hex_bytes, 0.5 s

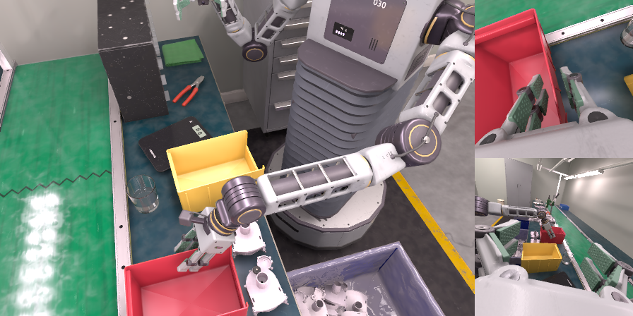R -105 457 891, 3 15 -99, -100 6 -2, 112. L -120 754 319, -55 82 -15, -26 0 96, 35. Camera 860, -1 77 63, 100 1 0

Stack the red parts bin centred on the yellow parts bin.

8027FB7FE8008008000028027FF8647F8813801FFF
